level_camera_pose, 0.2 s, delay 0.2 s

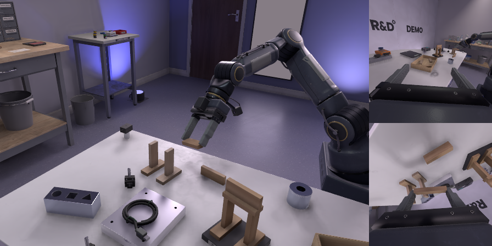R 39 383 695, -45 71 -54, 52 -29 -80, 79. L 777 308 392, -99 7 -9, -9 0 100, 110. Base. Camera 493, 1 43 90, 100 -3 0
R510596424455571446552471420079 L694577348401507491491500600110 B500500500

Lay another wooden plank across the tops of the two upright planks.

R502592423455570445569488428074
